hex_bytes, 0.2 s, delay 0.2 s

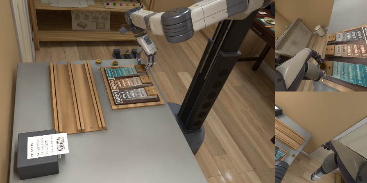R -47 373 1086, 0 100 0, -95 0 -30, 96, tips 15 -12 123, 21 106 124, 4 106 125, -13 107 122, -28 104 102. L 145 681 944, 0 100 0, -80 0 60, 27, tips 16 -25 124, 24 -68 125, 6 -67 125, -10 -43 56, -22 -42 51. Camera 731, 11 67 74, 99 -17 0

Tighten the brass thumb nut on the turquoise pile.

8008008008008008000008008008008008008008008008008008008008008008008037F98007FD7FE2BFB018008008008008008008007F18008017FB82980680881B
